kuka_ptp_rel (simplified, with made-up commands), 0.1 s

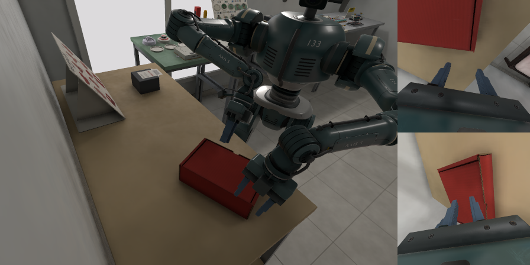R joints 102 23 -111 122 52 -78 17, 450 -46 137, 61 1 -79, -79 -2 -61, 27. L joints 91 25 -96 68 94 -70 35, 609 116 129, 18 -20 -96, 14 98 -17, 59. Torso joints 393. Base. Camera 958 153 620, -65 -39 -66, -57 82 8

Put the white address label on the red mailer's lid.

R: PTP_REL {A1 -0.89, A2 2.44, A3 -4.74, A4 3.20, A5 -12.11, A6 -3.35, A7 3.89}
L: PTP_REL {A1 1.67, A2 -2.55, A3 -1.62, A4 -0.06, A5 1.26, A6 -1.04, A7 3.65}
L: GRIP(19.4)
SET_torso({t1 -2.6})
